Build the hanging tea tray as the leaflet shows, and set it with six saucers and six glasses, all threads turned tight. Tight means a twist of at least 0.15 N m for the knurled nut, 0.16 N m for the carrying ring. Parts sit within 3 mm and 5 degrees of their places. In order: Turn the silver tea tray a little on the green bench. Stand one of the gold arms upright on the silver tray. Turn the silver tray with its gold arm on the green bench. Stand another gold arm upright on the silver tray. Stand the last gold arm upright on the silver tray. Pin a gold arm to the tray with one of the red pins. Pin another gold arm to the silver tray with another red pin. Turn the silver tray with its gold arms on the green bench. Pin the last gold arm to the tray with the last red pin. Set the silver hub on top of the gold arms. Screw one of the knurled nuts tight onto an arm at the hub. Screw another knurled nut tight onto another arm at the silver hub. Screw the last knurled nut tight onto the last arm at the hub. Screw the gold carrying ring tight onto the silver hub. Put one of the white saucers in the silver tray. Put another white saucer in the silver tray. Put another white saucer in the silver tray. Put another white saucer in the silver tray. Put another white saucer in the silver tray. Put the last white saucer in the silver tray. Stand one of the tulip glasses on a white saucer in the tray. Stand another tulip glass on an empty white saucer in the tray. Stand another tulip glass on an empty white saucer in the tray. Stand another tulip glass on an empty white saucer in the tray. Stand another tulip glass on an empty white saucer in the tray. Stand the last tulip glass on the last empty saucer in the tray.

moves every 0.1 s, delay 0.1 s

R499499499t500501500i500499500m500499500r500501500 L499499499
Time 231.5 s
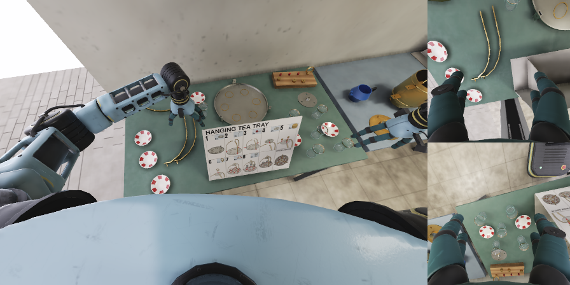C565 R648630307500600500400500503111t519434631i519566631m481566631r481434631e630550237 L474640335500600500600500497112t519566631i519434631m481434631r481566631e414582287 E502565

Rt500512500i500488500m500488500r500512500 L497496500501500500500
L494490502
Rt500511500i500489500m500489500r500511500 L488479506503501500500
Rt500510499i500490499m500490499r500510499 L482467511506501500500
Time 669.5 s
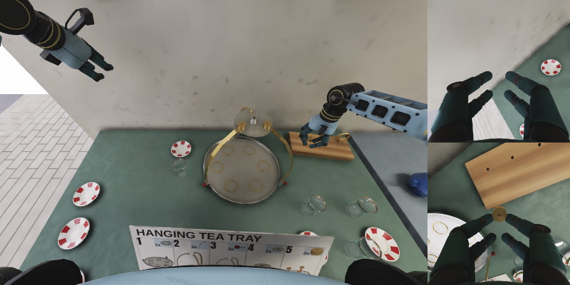C552 R600629346500600500587500451017t519485631i519518631m481512629r481488629e615551274 L420557357499577564571545446020t519518631i519482631m481482631r481518631e383543261 E500552

R487493505505499508500
R476486511510499515500
R466479516515499522500
R456470522521500529500i500493498m500499500r500501500
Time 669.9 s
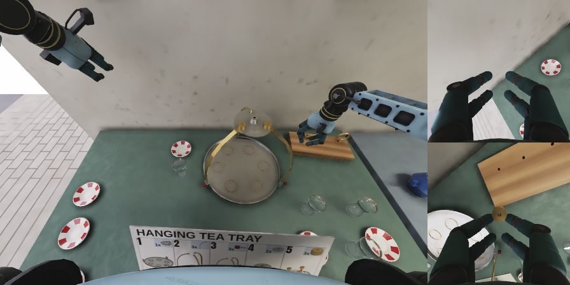C552 R594626349490599506587512452017t519485631i519518631m481512629r481488629e616552273 L420557357499577564571545446020t519518631i519482631m481482631r481518631e383543261 E500552

R448463526525501534500t499504499i501492498m500498500r500502500
R447456528527503536500t499505498i501491497m500497499r500503499
R448451529527506536500t500506498i501490497m500496499r500504499
R452446529527509536500t500507498i500490497m500496499
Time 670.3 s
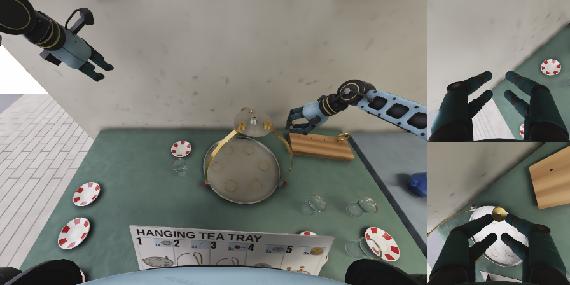C552 R577614358456585530575553459016t518485631i519517631m481510629r481490629e619553268 L420557357499577564571545446020t519518631i519482631m481482631r481518631e383543261 E500552

R455442528527512536500
R460438527526517536500t500505499i500491497m500501500r500500499
R465436526524521536500t500503499i500493498m500503501r500497501
R471437525520525535500i500494498m500505501r500496501
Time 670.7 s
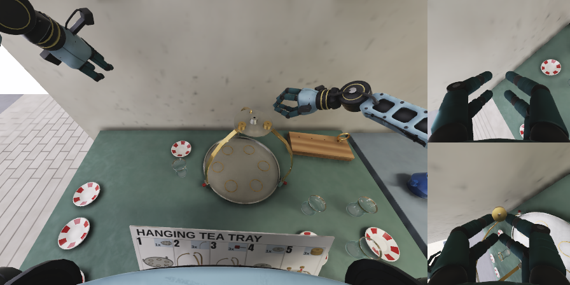C552 R563598367437555554547583470016t518485631i519518631m481508628r481492628e622556264 L420557357499577564571545446020t519518631i519482631m481482631r481518631e383543261 E500552

R475439524516528534500t500502500i500495499m500505502r500495502
R479444521512530532500i500496499e494475513 Le501500502
R483449517507532530500e490464518 Le501501502
R488459514500534526500t500502499i500496499
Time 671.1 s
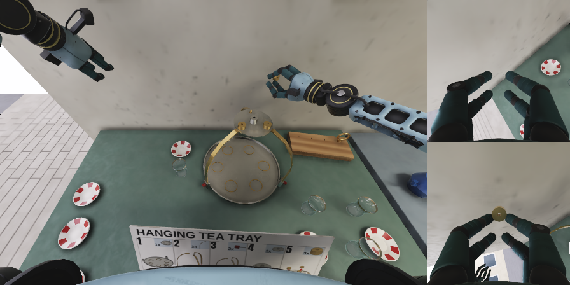C552 R554576377445516582500598481017t518484632i519518631m481513630r481487630e621555265 L420558357499577564571545446020t519518631i519482631m481482631r481518631e383544261 E500552

R493468511493536523500i500497499m500502500r500498500
R494478507486535520500
R492486502479534517500
R488494496473530514500i500495498m500499500r500501500
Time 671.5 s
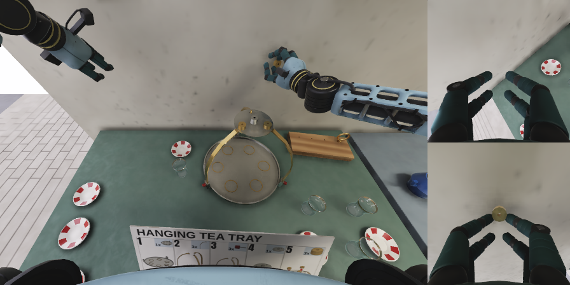C552 R552565381476511596466592481017t518484631i519518631m481515630r481485630e616542272 L420558357499577564571545446020t519518631i519482631m481482631r481518631e383544261 E500552

R484500490469527511500t500504499i500491497m500496499r500504499
R480504484464522508500t500506498i500489496m500493498r500507498
R476507479461517507500i500490497
R472508473457512505500t500505498i500492497m500498499r500502499
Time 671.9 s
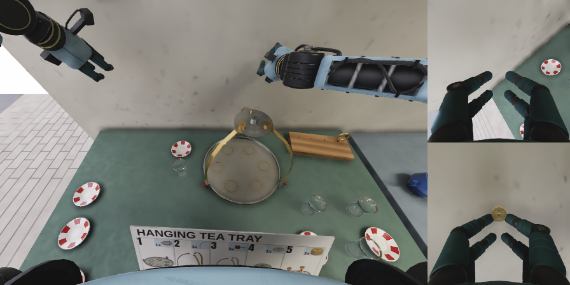C552 R547565379501542591448577464016t518485631i519517631m481511629r481489629e606530279 L420558357499577564571545446020t519518631i519482631m481482631r481518631e383544261 E500552

R469508467455507503500t500504499i500494499m500502501r500498501
R465506461453501502500t500503499i500496499m500504501r500496501
R463504457452496502500t500502499m500504501
R463502455452491501500t500501500i499496499m500504501r500496501e458497520
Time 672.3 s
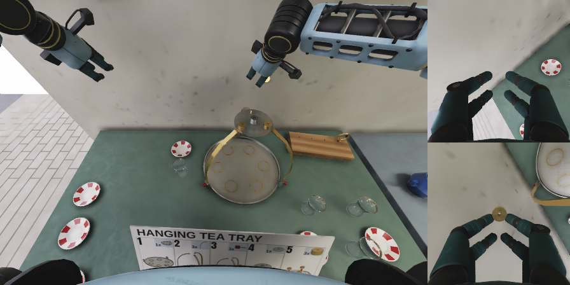C552 R538569368505580560442551437017t518485631i519518631m481511629r481489629e595523284 L420558357499577564571545446020t519518631i519482631m481482631r481518631e383544261 E500552

R465501454454488501500i499496499m500502501e456502521
R470504459460487501500t500504499i499493498m500499500r500501500e461506518
R476509466468488501500m500497499r500503499e467510516
R484516476478491501500i499494498r500503500
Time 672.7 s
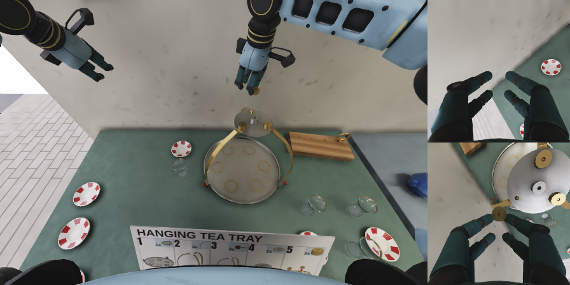C552 R528571353501599516450514414017t518484631i519517631m481513630r481487630e583523290 L420558357499577564571545446020t519518631i519482631m481482631r481518631e383544261 E500552

R491521485487495500500t500503499i499495498m500499500r500501500
R497520492i499496499m500502501r500498501
R500516496497499500500i499497499
R501510498t500502500i499497499m500503501r500497501
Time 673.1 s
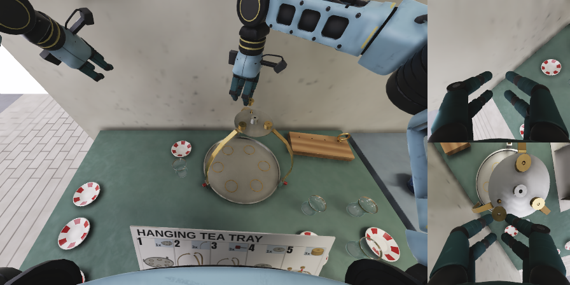C552 R524577348500600501456501410017t518484631i519518631m481512630r481488630e578526293 L420557357499577564571545446020t519518631i519482631m481482631r481518631e383544261 E500552

Ri499497499
Ri499497499
Ri499497499r500498500
Rt500502499m500501500
Ri499498499
